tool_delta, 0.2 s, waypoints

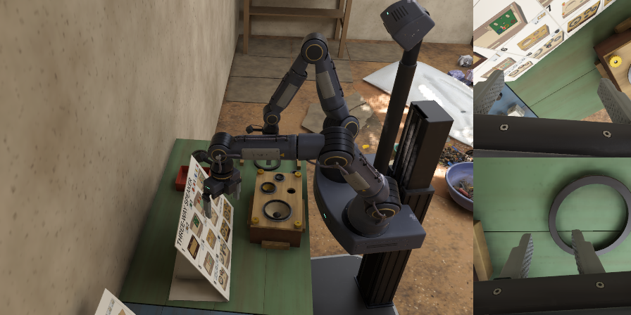R 143 1143 1460, 0 100 0, 2 0 100, 44. L -39 946 973, 0 100 0, 72 0 70, 108. Base. Camera 1209, 0 61 79, 100 -1 0

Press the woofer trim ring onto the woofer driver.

R500500530500500500485 L500499501500500501500 B500500500
